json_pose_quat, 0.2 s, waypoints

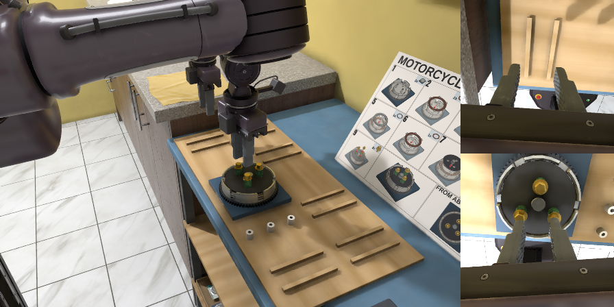R 467 -7 114, 1 0 -100, 17 -99 0, 28. L 481 243 121, 0 0 -100, 0 -100 0, 40. Base. Camera 178 -635 580, 32 77 -55, 91 -40 -4
{"right": {"position": [0.467, -0.007, 0.114], "rotation": [0.001, 0.997, 0.083, 0.003], "gripper": 0.028}, "left": {"position": [0.481, 0.243, 0.121], "rotation": [0.000, 1.000, -0.002, -0.002], "gripper": 0.040}, "base": [0.000, 0.000, 0.000]}

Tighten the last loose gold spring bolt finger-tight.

{"right": {"position": [0.469, -0.052, 0.124], "rotation": [0.002, 0.997, 0.083, 0.003], "gripper": 0.068}, "left": {"position": [0.480, 0.242, 0.120], "rotation": [0.001, 1.000, -0.002, 0.002], "gripper": 0.080}}
